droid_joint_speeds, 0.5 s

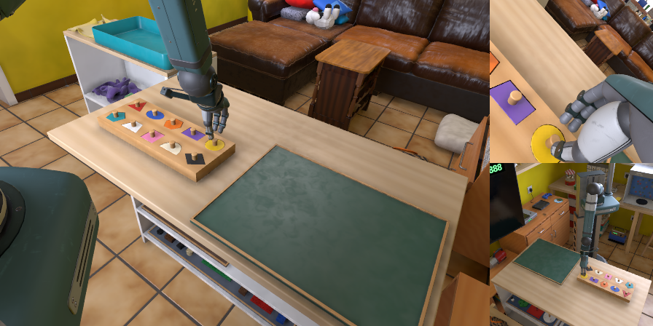R joints 31 57 102 -16 5, 567 -290 79, 3 4 -100, 81 -58 0, 23, tips 15 27 125, 24 66 126, 7 65 126. Torso joints 729. Base. Camera -133 -208 559, 74 -18 -64, -20 -98 5

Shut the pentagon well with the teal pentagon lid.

[0.00, 0.12, -0.07, -0.06, 0.00, 0.89, 0.000, 0.012, 0.001, 0.000, -0.013, 0.002, 0.000, -0.012, 0.000, 0.000, 0.000, 0.000, 0.000]
